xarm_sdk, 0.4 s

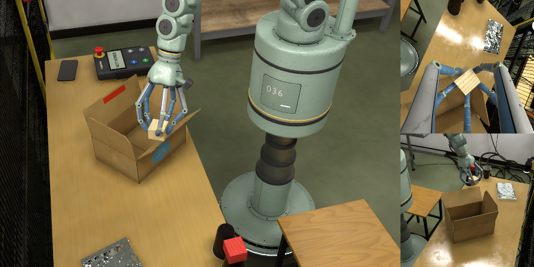R 490 -236 238, 38 1 -93, 28 -95 11, 46, tips 0 -31 191, 29 -9 191, 17 24 191, -16 22 191, -30 -10 191. Camera 1236 297 1042, -66 -35 -67, -48 88 2
arm.set_servo_cartesian([490.3, -236.4, 237.8, 173.5, -21.2, 18.6])
arm.set_gripper_position(214)
arm.move_thumb(0.0, -31.0, 191.5)
arm.move_index(29.1, -9.5, 191.1)
arm.move_middle(17.3, 23.8, 190.6)
arm.move_ring(-15.9, 21.8, 190.8)
arm.move_little(-30.4, -9.9, 190.6)

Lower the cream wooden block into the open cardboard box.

arm.set_servo_cartesian([462.2, -298.8, 211.2, 173.5, -21.1, 14.0])
arm.set_gripper_position(146)
arm.move_thumb(0.0, -17.6, 187.9)
arm.move_index(13.1, -9.5, 187.1)
arm.move_middle(12.4, 14.9, 188.5)
arm.move_ring(-11.9, 9.8, 186.8)
arm.move_little(-14.4, -8.9, 186.6)
